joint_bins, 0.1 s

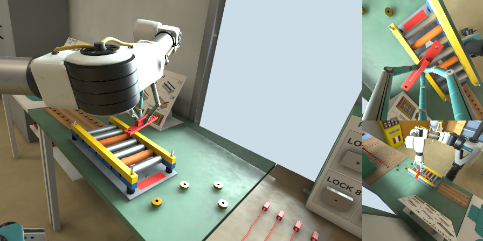R joints 106 51 -86 95 -83 101 99, 542 -213 147, 1 0 -100, -58 82 0, 7, tips 0 -16 199, 2 5 199, -7 5 197. Torso joints 281. Base. Camera 195 -814 453, 62 68 -38, 77 -61 16

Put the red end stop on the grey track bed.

130 138 127 129 127 129 128 17 128 128 128 128 128 128 128 128 128 128 128 128 128
